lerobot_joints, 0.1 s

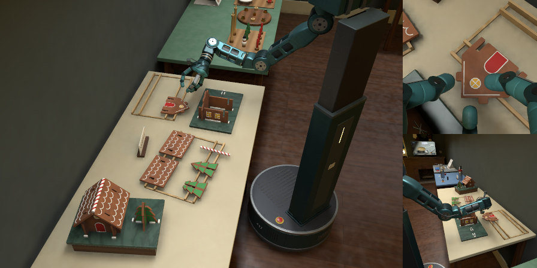R joints -35 36 70 68 -94 68, 428 464 134, 4 65 -76, 84 -43 -32, 40, tips 0 -29 152, 24 14 152, -25 14 152. Torso joints 733. Base. Camera -910 1323 1284, 60 -42 -68, -58 -82 0
{"j1.pos": -35.5, "j2.pos": 35.6, "j3.pos": 69.9, "j4.pos": 68.2, "j5.pos": -93.9, "j6.pos": 68.1, "grip.pos": 27, "thumb_x.pos": 0.0, "thumb_y.pos": -28.6, "thumb_z.pos": 152.1, "index_x.pos": 24.2, "index_y.pos": 14.0, "index_z.pos": 152.4, "middle_x.pos": -24.7, "middle_y.pos": 14.3, "middle_z.pos": 152.1, "t1.pos": 732.7, "forward.pos": 0.0, "left.pos": 0.0, "turn_left.pos": 0.0}

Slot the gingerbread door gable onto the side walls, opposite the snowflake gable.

{"j1.pos": -35.5, "j2.pos": 35.7, "j3.pos": 70.4, "j4.pos": 68.2, "j5.pos": -94.1, "j6.pos": 68.7, "grip.pos": 27, "thumb_x.pos": 0.0, "thumb_y.pos": -28.7, "thumb_z.pos": 152.1, "index_x.pos": 24.0, "index_y.pos": 14.4, "index_z.pos": 152.3, "middle_x.pos": -24.8, "middle_y.pos": 14.3, "middle_z.pos": 152.1, "t1.pos": 707.6, "forward.pos": -0.3, "left.pos": 0.0, "turn_left.pos": 0.0}
